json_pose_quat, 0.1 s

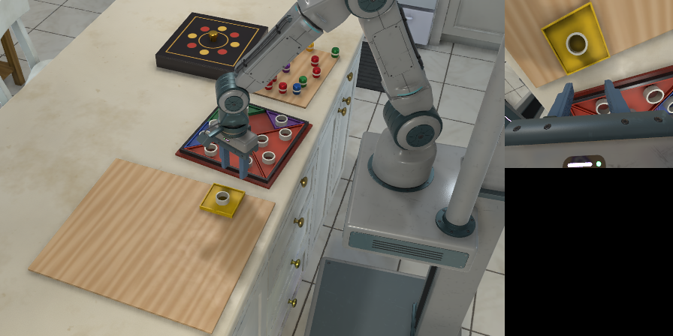R 451 154 69, 0 0 -100, 90 -43 0, 47. Base. Camera 142 1175 1096, 18 -70 -69, -97 -25 0
{"arm": {"position": [0.451, 0.154, 0.069], "rotation": [0.001, -0.846, -0.533, 0.000], "gripper": 0.047}, "base": [0.000, 0.000, 0.000]}

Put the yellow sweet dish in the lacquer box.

{"arm": {"position": [0.462, 0.200, 0.062], "rotation": [0.001, -0.875, -0.484, -0.004]}}
